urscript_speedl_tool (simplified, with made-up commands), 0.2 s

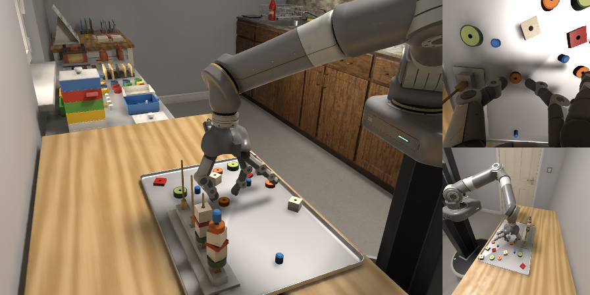R 12 474 741, 0 100 -1, 90 0 43, 35, tips 0 -30 176, 30 124 157, 0 28 178, -30 125 157. Base. Camera 519, 0 44 90, 100 -1 0

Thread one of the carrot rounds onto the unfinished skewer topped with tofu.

speedl(in_tool([0.000, 0.001, 0.053, 0.00, 0.00, 0.00]), a=5)
rq_move(207)
set_thumb([0.000, 0.026, 0.000])
set_index([0.000, 0.000, 0.000])
set_middle([0.000, -0.025, 0.000])
set_ring([0.000, 0.000, 0.000])
set_base([0.000, 0.000, 0.00])
